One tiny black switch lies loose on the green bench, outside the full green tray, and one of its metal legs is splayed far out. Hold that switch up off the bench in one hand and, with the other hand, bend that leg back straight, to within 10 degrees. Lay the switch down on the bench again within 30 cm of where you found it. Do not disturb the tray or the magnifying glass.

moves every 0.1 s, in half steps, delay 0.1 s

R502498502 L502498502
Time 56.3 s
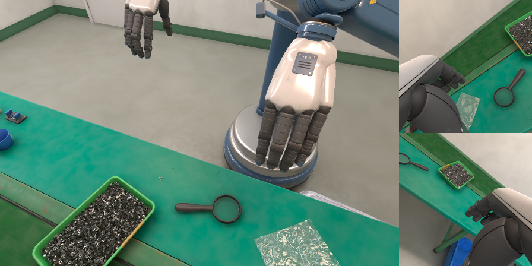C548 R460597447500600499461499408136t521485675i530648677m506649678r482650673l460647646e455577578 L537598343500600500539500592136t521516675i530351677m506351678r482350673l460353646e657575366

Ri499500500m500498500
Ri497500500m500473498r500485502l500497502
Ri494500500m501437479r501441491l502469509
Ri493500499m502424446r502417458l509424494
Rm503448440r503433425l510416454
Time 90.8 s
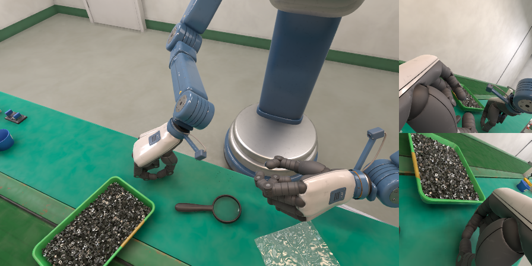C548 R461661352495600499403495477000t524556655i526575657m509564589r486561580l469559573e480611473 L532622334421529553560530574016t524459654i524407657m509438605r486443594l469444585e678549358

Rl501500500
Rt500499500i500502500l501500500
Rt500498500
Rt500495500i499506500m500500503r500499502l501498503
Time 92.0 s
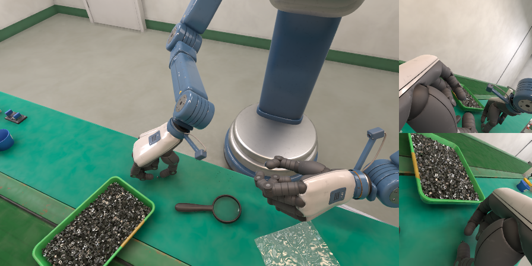C548 R461661352495600499403495477007t524546654i525587657m509562600r486556591l470555583e480611473 L532622334421529553561530574016t524459654i524407657m509438605r486443594l469444585e678549358

R506440513m499500503r500501502
R513440530m500500503
R519446546e483498519
R525456557e484502527 L500498502
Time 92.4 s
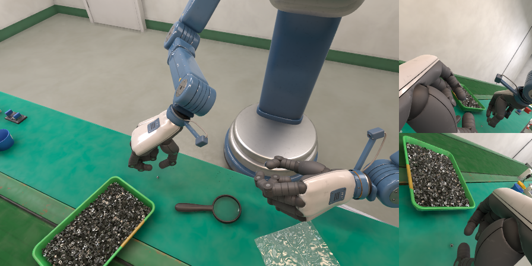C548 R462649355495600498403494478006t524546654i525587657m509561604r486557594l469555585e477610475 L532622334421529554561530574016t524459654i524407657m509438605r486443594l469444585e678549358

R526464561e486504529
R525472557
R520476547
R516482534
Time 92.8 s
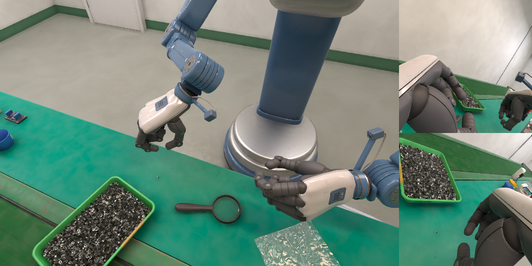C548 R467642366494600497403494478006t524546654i525587657m509561605r486557594l469555585e474611483 L532622334421529554561530574016t524459654i524407657m509438605r486443594l469444585e677549358

R510488523
hold
hold
hold
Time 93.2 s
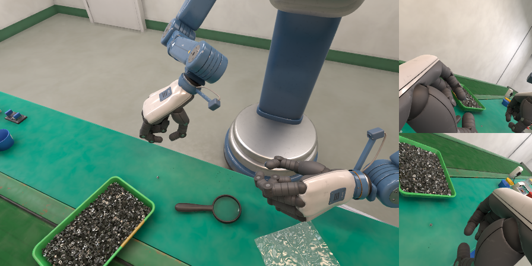C548 R469639371495600498403495477006t524546654i525587657m509561605r486557594l470555585e473612486 L532622333421529553561530574016t524459654i524407657m509438605r486443594l469444585e677549358

hold
hold
hold
hold
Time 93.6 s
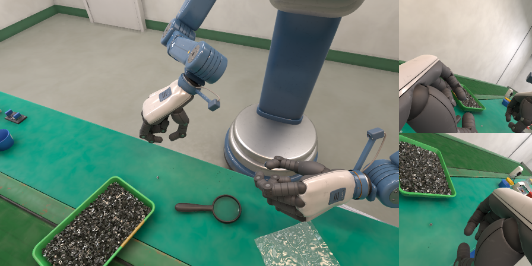C548 R469639371495600499403495477006t524546654i525587657m509561605r486557594l470555585e473612485 L532622333421529553561530574016t524459654i524407657m509438605r486443594l469444585e677549358

hold
hold
hold
hold
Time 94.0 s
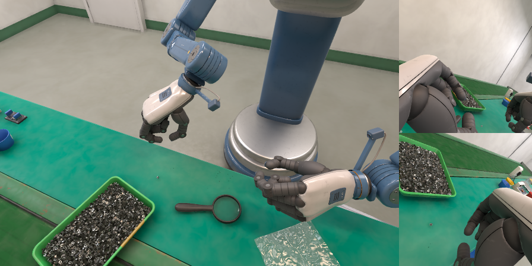C548 R469639371495600499403495477006t524546654i525587657m509561605r486557594l470555585e473612485 L532622333421529553561530574016t524459654i524407657m509438605r486443594l469444585e677549358

hold
hold
hold
hold
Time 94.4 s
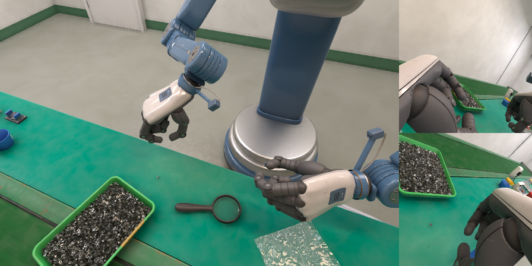C548 R469639371495600499403495477006t524546654i525587657m509561605r486557594l470555585e473612485 L532622333421529553561530574016t524459654i524407657m509438605r486443594l469444585e677549358

done
